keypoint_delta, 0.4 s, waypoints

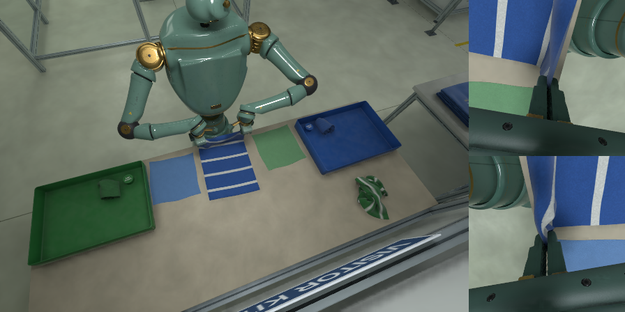R -150 1000 594, -4 99 15, 37 15 -92, 4. L 83 973 654, -4 99 15, -29 -16 94, 3. Base. Camera 1094, 4 89 46, 100 -4 0

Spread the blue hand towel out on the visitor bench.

R508516463494491525492495535 L513520453490488534491496527
